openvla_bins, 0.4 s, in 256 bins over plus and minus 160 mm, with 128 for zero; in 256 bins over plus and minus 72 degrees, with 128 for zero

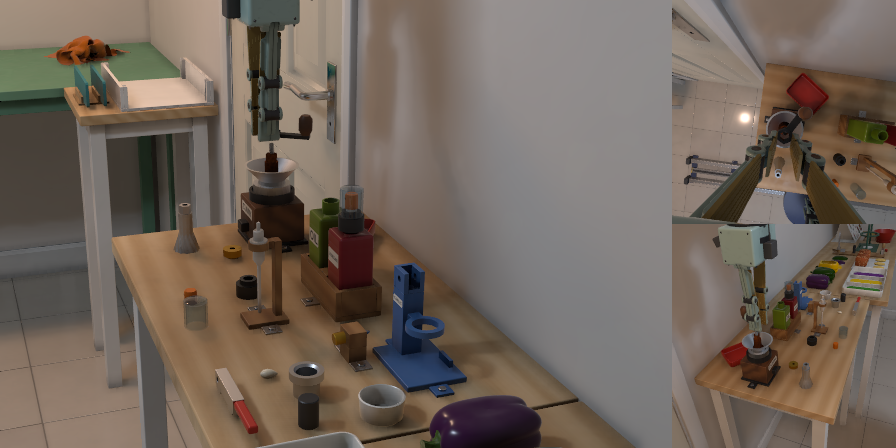R -112 -160 1654, -1 93 35, 36 33 -87, 25. Camera 629, 1 -94 -35

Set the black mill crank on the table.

128 132 84 128 110 123 0
